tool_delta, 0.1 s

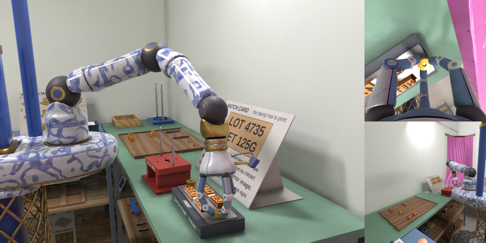R 85 363 717, 4 97 -26, -66 -17 -73, 21, tips 0 -19 144, 12 10 145, -21 7 145. Base. Camera 422, -1 18 98, 100 3 0

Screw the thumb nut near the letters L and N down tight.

R497502502499500556484t500517492i475493484m530484479 B500500500
